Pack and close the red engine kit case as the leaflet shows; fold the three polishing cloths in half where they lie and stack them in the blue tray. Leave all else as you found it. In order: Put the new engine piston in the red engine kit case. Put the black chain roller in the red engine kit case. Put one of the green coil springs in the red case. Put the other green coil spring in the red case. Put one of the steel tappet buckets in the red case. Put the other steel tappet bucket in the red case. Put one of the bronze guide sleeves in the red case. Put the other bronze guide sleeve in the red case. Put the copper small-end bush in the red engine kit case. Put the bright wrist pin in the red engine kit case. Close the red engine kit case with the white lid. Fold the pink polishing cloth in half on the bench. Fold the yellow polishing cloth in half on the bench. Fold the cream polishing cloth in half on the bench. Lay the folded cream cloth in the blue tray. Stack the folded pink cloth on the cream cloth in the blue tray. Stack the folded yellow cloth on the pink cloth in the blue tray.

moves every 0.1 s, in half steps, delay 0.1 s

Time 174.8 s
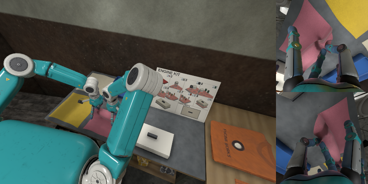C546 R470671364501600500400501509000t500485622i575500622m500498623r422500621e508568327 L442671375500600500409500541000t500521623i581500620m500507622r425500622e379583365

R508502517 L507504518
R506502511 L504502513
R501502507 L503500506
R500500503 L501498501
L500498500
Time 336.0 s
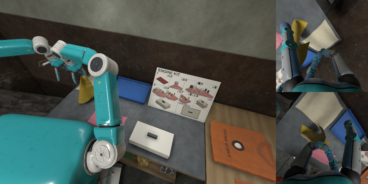C546 R413631413512594532593500464000t500497624i575500622m500510624r425500622e468576356 L383631424512594531404503528000t500504623i591500613m500494624r413500616e317576367

Lt500498498
Lm500506497
hold
hold
Lm500505497
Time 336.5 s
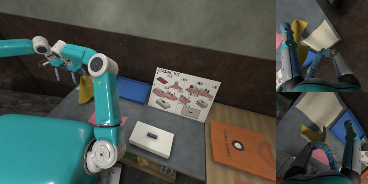C546 R413631413512594532593500464000t500497624i575500622m500510624r425500622e468576356 L383631424512594531404503528000t500504622i591500613m500494624r413500616e317576367

hold
hold
hold
hold
hold
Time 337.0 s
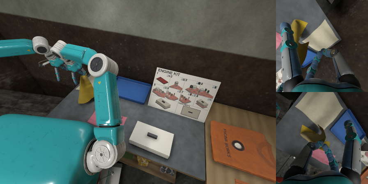C546 R413631413512594532593500464000t500497624i575500622m500510624r425500622e468576356 L383631424512594531404503528000t500504622i591500613m500494623r413500616e317576367

hold
hold
Lm500504497
Lt500498498
hold
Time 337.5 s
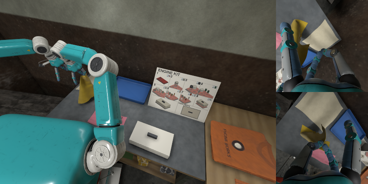C546 R413631413512594532593500464000t500497624i575500622m500510624r425500622e468576356 L383631424512594531404503528000t500504622i591500613m500494623r413500616e317576367

hold
Lt500498499
Lm500504498
hold
Lt500498499
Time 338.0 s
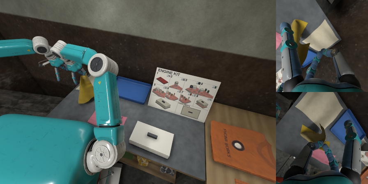C546 R413631413512594532593500464000t500497624i575500622m500510624r425500622e468576356 L383631424512594531404503528000t500505622i591500613m500494623r413500616e317576367

hold
hold
hold
hold
hold
L499498499501502499500t500499499
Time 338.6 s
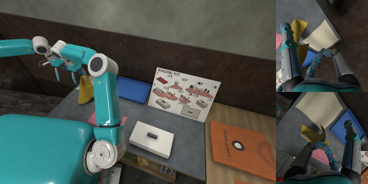C546 R413631413512594532593500464000t500497624i575500622m500510624r425500622e468576356 L383631424512594531404503528000t500504622i591500613m500494623r413500616e317576367

R500496497500498500500 L499498499503502497500t500506501i501500499m500496500r493500495
L496500499504504496500t500519502i504500497m500483502r495500496
R499494496500498500500 L494500500503508494500t500522501i506500495m500474501r495500496
R499494496500498500500 L490502501504512490500t500522500m500477501r492500493
R499492496500496500500 L486504503507514487500t500513500i503500497
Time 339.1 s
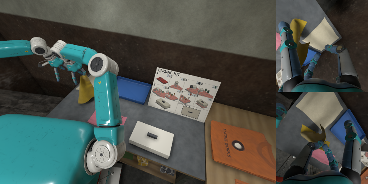C546 R413630413512594532594500466000t500497624i575500622m500510624r425500622e468576356 L382631425519592533406507534038t500526623i594500610m500475624r409500613e312577367

R499492496500494500500 L482504504509518486500t500506500i502500498m500494500
R500490494500494500500 L482506504509522483500t500501500r497500497
R499490493500494500500 L482508504510524479500r498500498
R499488493500492500500 L480510505510526479500t500499500m500501499
R499486493500490500500 L483510505512526478500r498500498
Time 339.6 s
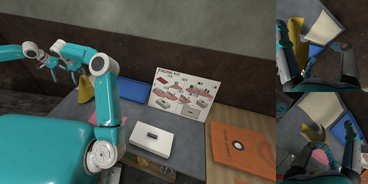C546 R413628412510594533596500471000t500497624i575500622m500510624r425500622e470575355 L378634427541584535417518553049t500531623i596500609m500469624r406500610e299585363

R499486493500490500500 L484512504512526478500t500499500r497500497
R499486493500488500500 L486512503513524479500t500499500
R497484491500488500500 L487512504513524479500
R499482490500488500500 L490512504510526479500r498500498
R499482490500486500500 L491514503510526479500
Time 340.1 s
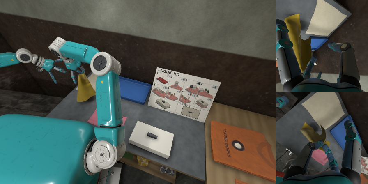C546 R412625410506594533598500482000t500497624i575500622m500510624r425500622e472573355 L375637428565570531437526573047t500530623i596500608m500470623r406500610e289597361

R499482490500484500500 L494516503512526478500
R499482490500484500500 L496516501513526479500
R499480490500486500500 L499516501513526479500
R499480490500486500500 L501518499513526479500
R499480490500484500500e509490492 L501520499512526478500
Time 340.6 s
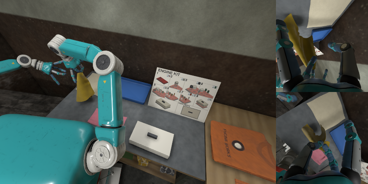C546 R412620408501594534600500496000t500497624i575500622m500510624r425500622e475572354 L375642429583552520462528588047t500530623i596500608m500470623r406500611e286611362

R497482489501484501500 L504520499510526479500e505552514
R499482490503486500500 L507520499513526479500
R499482490500486500500 L509518497513526479500
R497480491500486500500 L509520497512526478500
R497484491500488500500 L510520496512526478500
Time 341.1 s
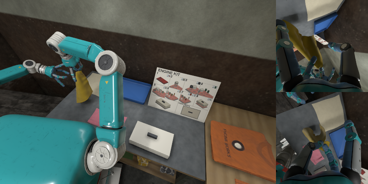C546 R411616406496594534599500510000t500497624i575500622m500510624r425500622e477570352 L377647428595532502490523597047t500530623i596500608m500470623r406500611e289626366

R499486493500488500500 L510520496512526478500
R499486493500490500500 L509520497513524479500
R499488493500492500500 L511522497512524480500
R499488493500492500500 L511520497512526480500
R500490494500492500500 L511518497512524480500
